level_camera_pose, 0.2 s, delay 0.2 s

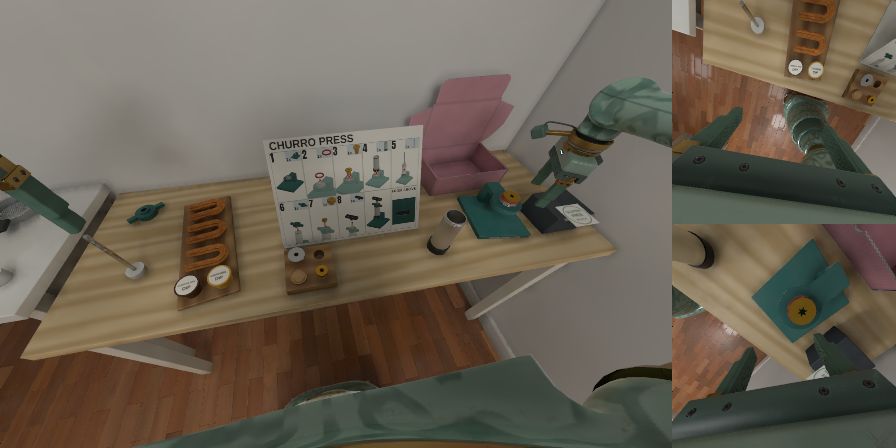R 522 395 423, 0 100 -1, 41 1 91, 80. L -377 209 155, 0 100 0, 97 0 25, 110. Base. Camera 1367, 0 78 62, 100 0 0
R630599356500600499541501591080 L406552289500600500597500525110 B500500500

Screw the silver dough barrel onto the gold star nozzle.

R602597351500600499522501597080
